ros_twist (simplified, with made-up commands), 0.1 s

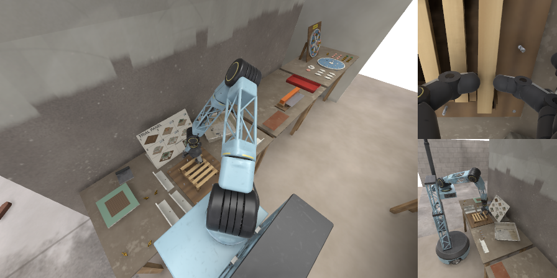R 549 -218 67, 4 0 -100, 100 0 4, 16, tips 0 -22 158, 30 94 176, 0 18 160, -30 95 176. Base. Head -43 50. Camera -3 151 1083, 47 -44 -77, -68 -73 0

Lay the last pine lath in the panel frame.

twist: {linear: {x: 0.000, y: 0.000, z: 0.000}, angular: {x: 0.00, y: 0.00, z: 0.00}}
gripper: {position: 0.001}
thumb: {thumb_x: 0.000, thumb_y: 0.000, thumb_z: 0.000}
index: {index_x: 0.000, index_y: 0.000, index_z: 0.000}
middle: {middle_x: 0.000, middle_y: 0.000, middle_z: 0.000}
ring: {ring_x: 0.000, ring_y: 0.000, ring_z: 0.000}
cmd_vel: {linear: {x: 0.000, y: 0.000}, angular: {z: 0.00}}
head: {pan: 0.00, tilt: 0.00}
